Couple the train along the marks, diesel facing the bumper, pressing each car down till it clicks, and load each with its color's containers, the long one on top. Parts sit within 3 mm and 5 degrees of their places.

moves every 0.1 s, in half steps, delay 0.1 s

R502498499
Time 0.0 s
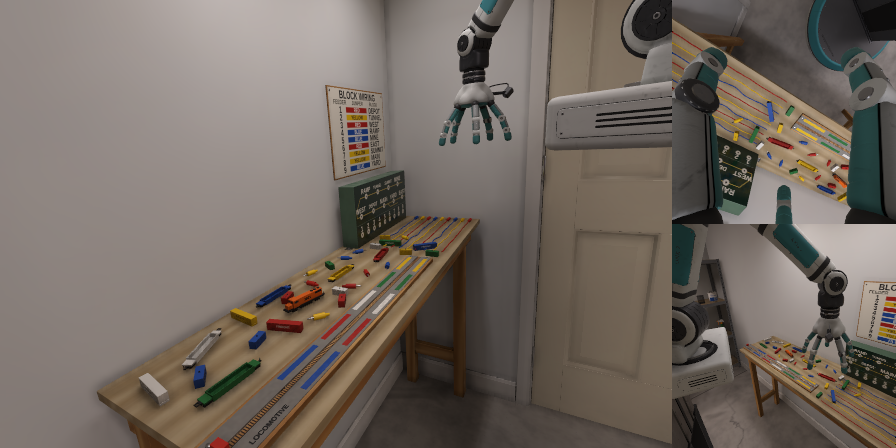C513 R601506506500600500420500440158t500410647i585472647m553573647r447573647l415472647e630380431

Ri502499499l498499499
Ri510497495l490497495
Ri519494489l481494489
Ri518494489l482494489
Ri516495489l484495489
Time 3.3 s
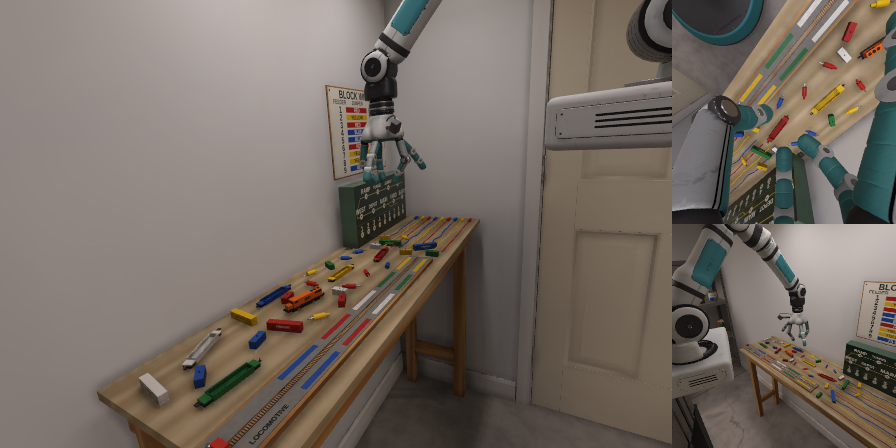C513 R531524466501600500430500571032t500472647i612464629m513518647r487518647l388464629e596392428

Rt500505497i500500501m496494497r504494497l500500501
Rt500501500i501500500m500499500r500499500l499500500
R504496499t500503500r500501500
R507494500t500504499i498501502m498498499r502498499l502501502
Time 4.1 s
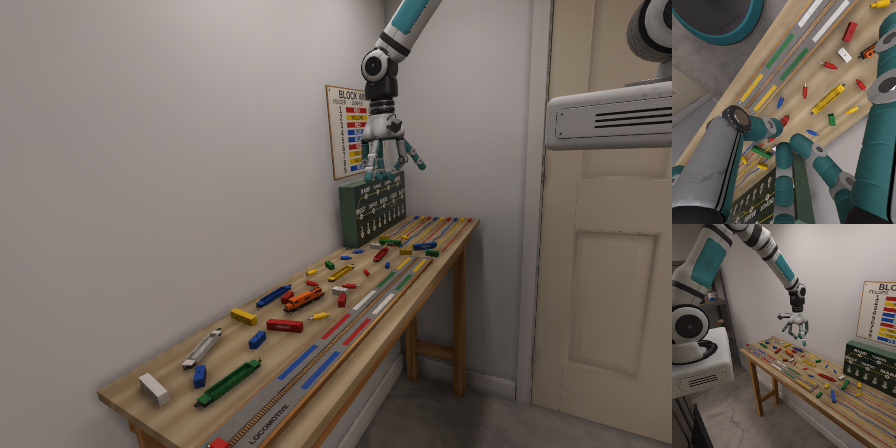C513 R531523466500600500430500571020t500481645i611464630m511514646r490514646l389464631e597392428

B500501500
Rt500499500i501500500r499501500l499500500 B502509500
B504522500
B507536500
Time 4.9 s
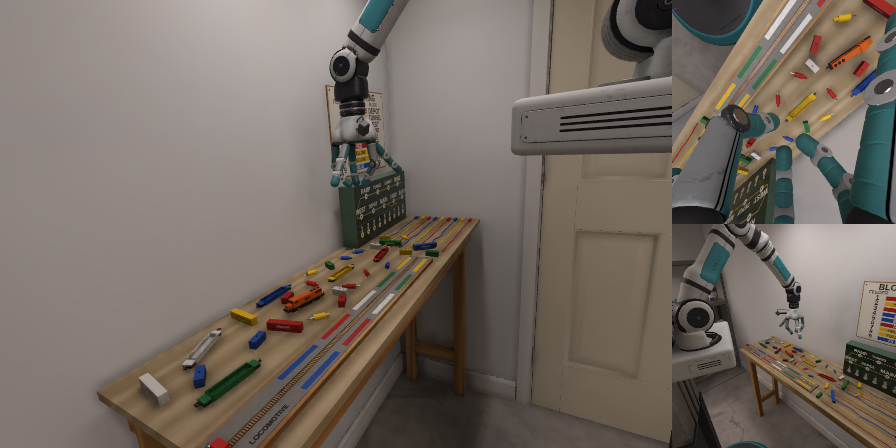C513 R507523453501600500430500571026t500479646i613464629m512517647r488517646l387463629e573392415

B510552500
B508543500
B506531500
B503517500
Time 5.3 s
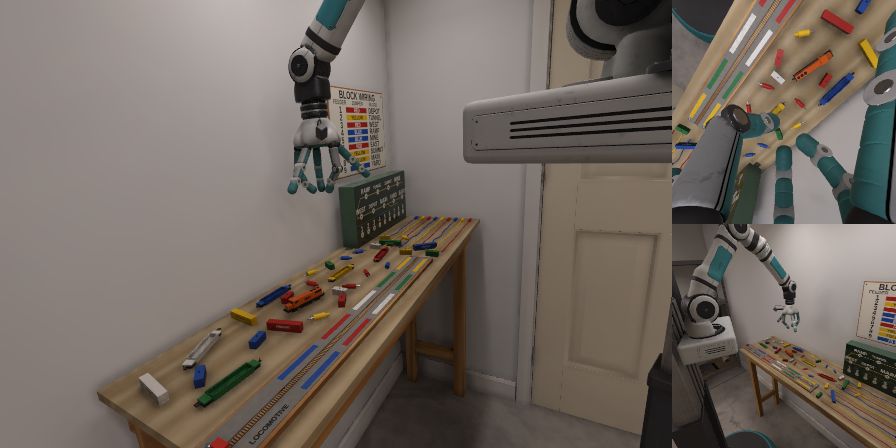C513 R490523445501600500430500571026t500479646i613464629m512517647r488517646l387463629e556391407

hold
hold
hold
hold
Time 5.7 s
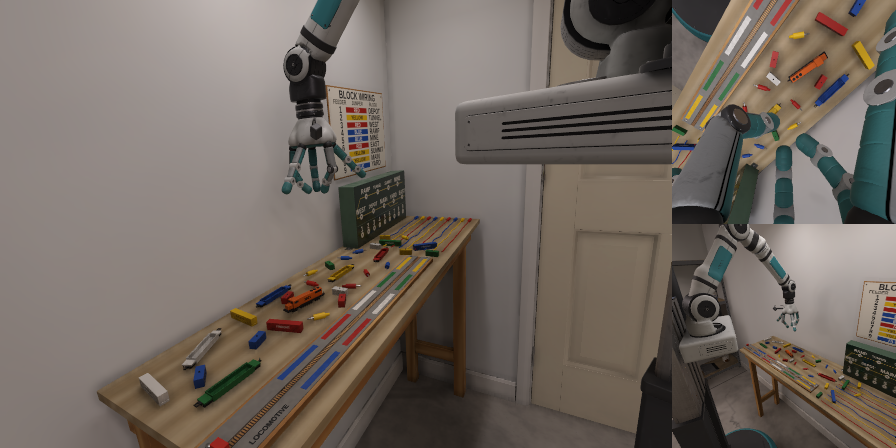C513 R490523445500600500430500571026t500479646i613464629m512517647r488517646l387463629e555391406

hold
hold
hold
hold
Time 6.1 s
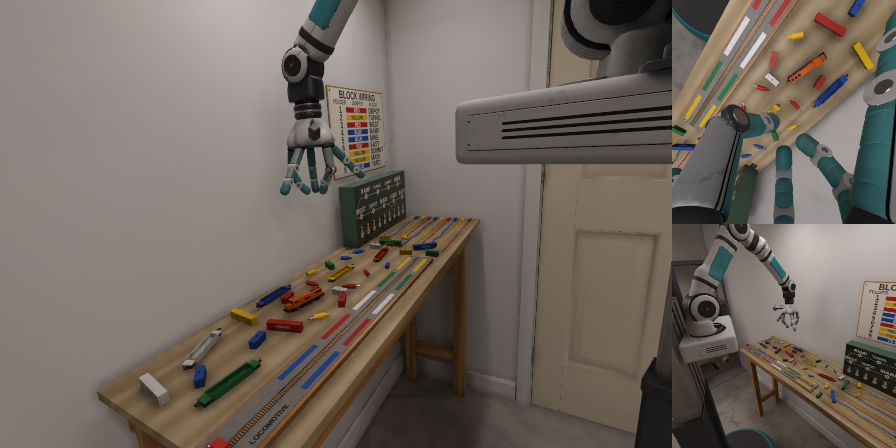C513 R489523444501600500430500571026t500479646i613464629m512517647r488517646l387463629e554392406

R504498499
R502508499e497512500
R502524499e497528500
R503540500e498542501
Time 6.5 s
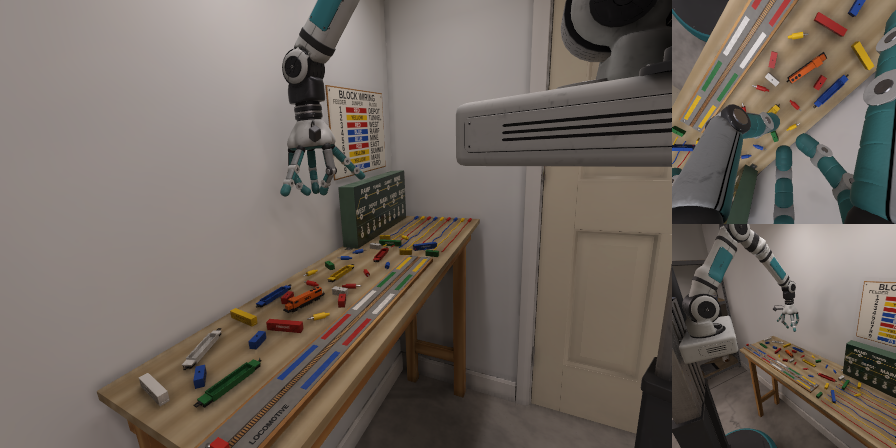C513 R489525444500600500430500571026t500479646i613464629m512517647r488517646l387463629e554392406

R503548500e497548502
R504550499e495548504
R504544499e497544502
R503538500e498542501
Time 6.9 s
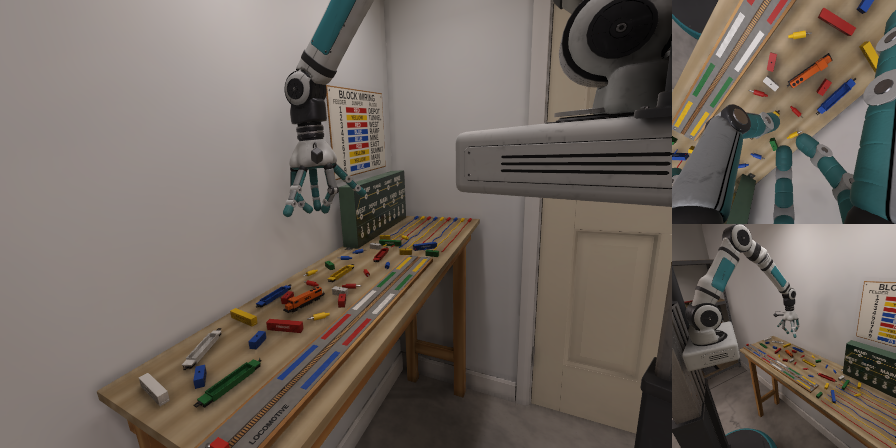C513 R489537444501600500430500571026t500479646i613464629m512517647r488517646l387463629e553404407

R503530500e503538498
Re505526496
hold
hold
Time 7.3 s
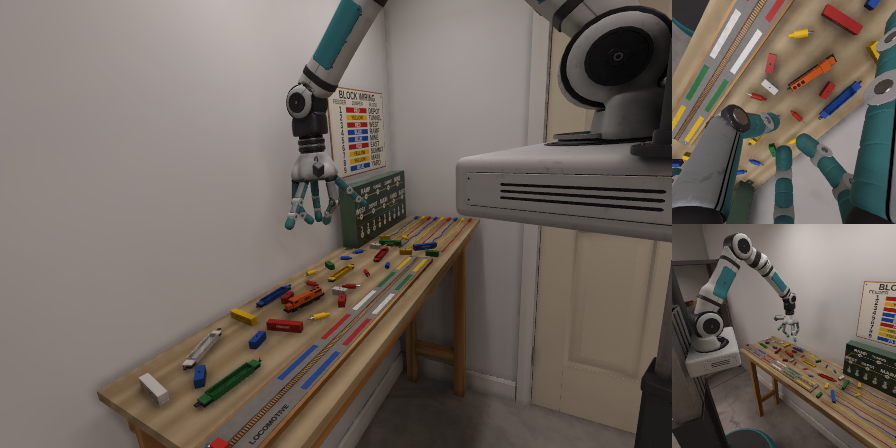C513 R489541444500600500430500571026t500479646i613464629m512517647r488517646l387463629e554409406

hold
hold
R489498491
R473502483
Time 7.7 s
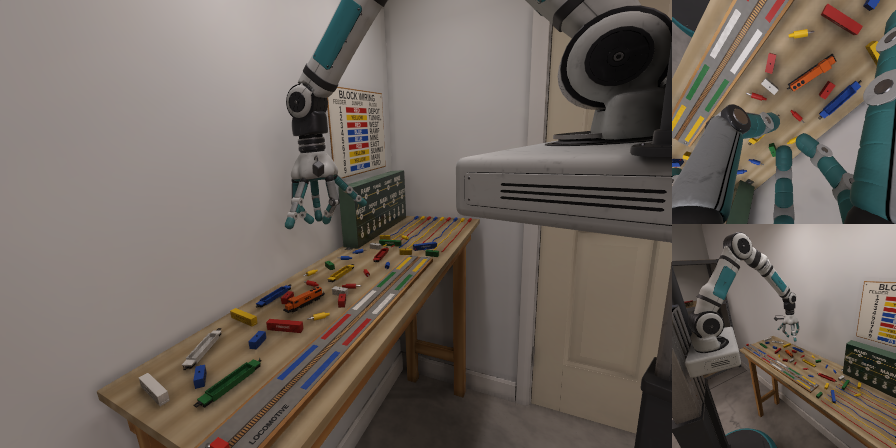C513 R489541444500600500430500571026t500479646i613464629m512517647r488517646l387463629e554409406

R456530473
R449566470
R461600476
R479618488
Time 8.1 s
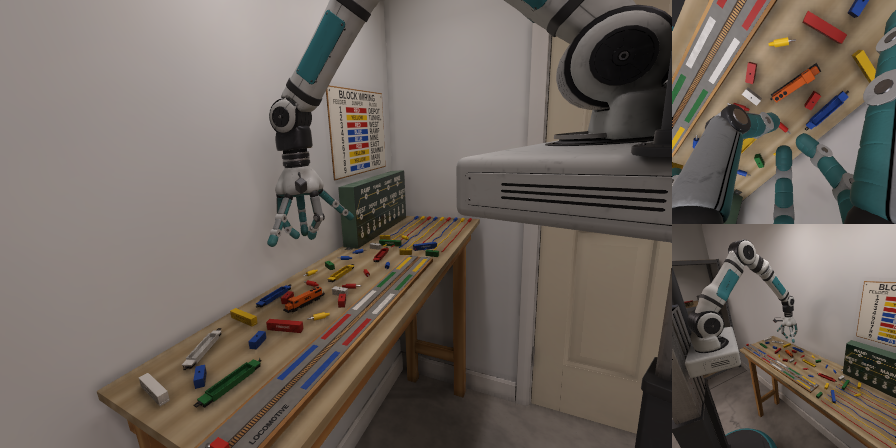C513 R478553438501600500430501571026t500479646i613464629m512517647r488517646l387464629e543418407

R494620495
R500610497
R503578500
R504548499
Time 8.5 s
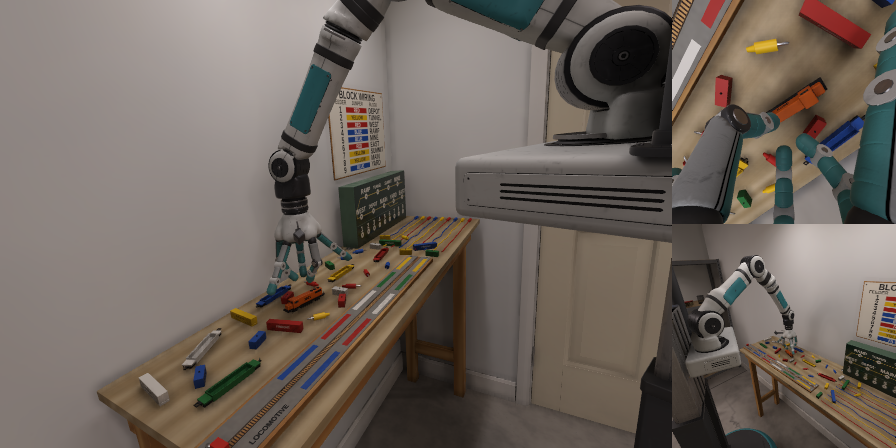C513 R477576438501600500430501571026t500479646i613464629m512517647r488517646l387464629e533432411

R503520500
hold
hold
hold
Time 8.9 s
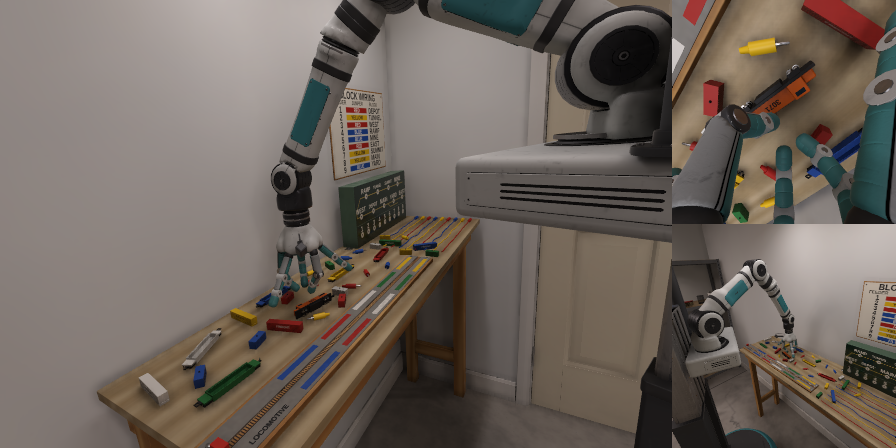C513 R477579438500600500430500571026t500479646i613464629m512517647r488517646l387464629e531434412

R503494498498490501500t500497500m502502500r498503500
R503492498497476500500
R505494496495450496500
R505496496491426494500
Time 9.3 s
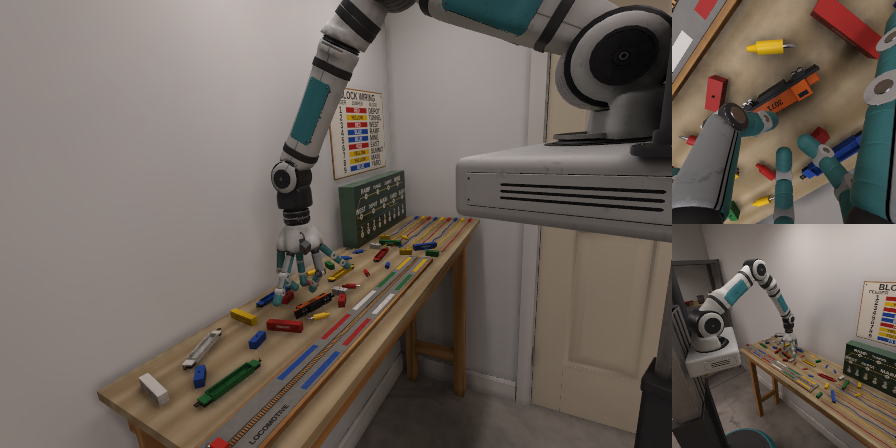C513 R477578437501600499422501562031t500477646i613464629m514518647r486519646l387464629e532433412

R506498495488410494500m500501500
R506498495485404496500
R507498493483402497500
R505498494483400500500
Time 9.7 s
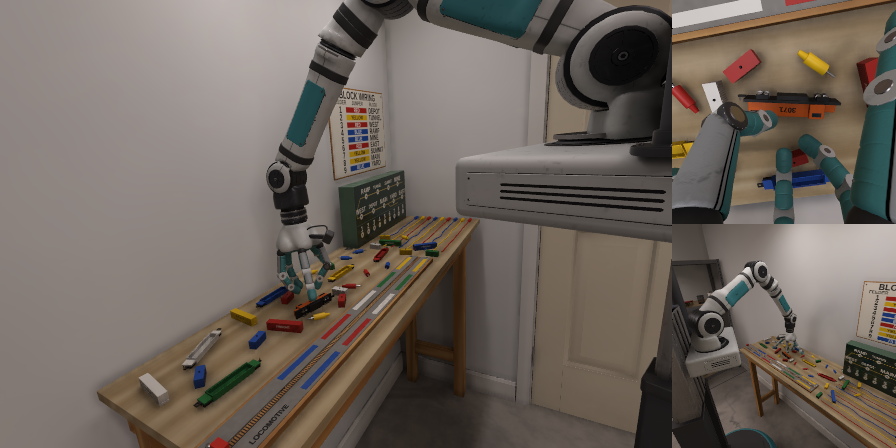C513 R478578436508599492400508500032t500476646i613464629m514519647r486520647l387464629e531435413

R505498494480400502500
R506498495478400504500
R506498495476400505500
R507498493475400506500
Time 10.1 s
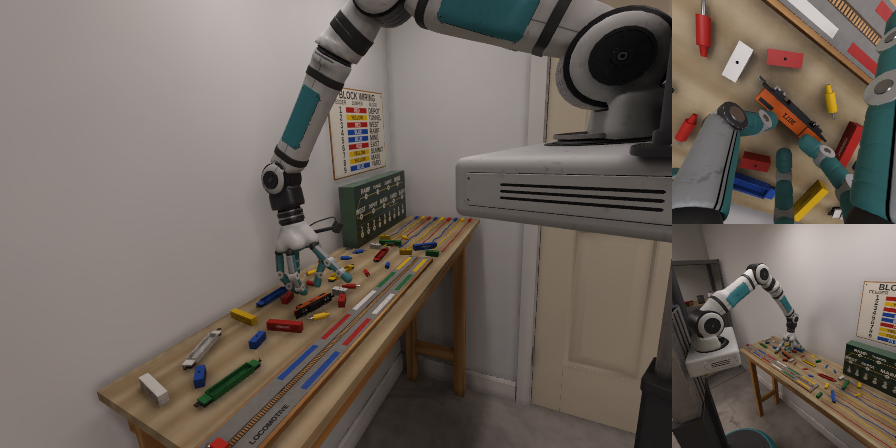C513 R479578435515598485426501433032t500476646i613464629m514519647r486520647l387464629e530438414

R505498494473402510500
R505500494471404511500
R506500495469404512500
R506498495468404513500
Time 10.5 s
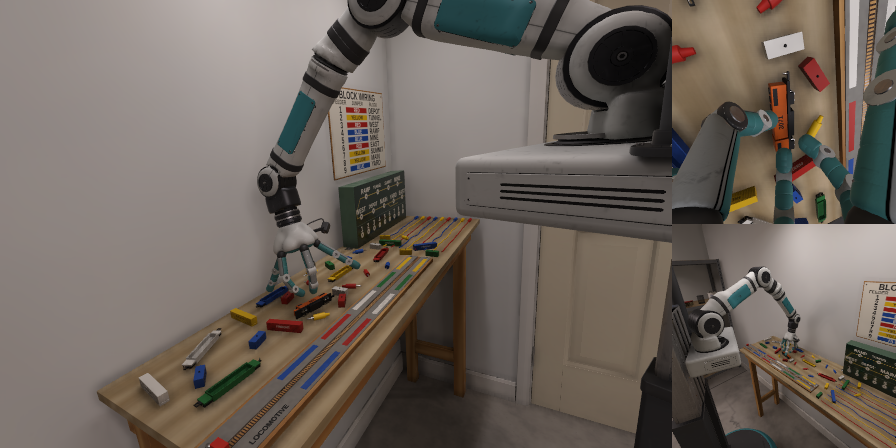C513 R480578433521595478489480403032t500476646i613464629m514519647r486520647l387464629e528442416

R508500494466406515500
R505502494467412516500
R505504496473428514500
R505506496481454508500
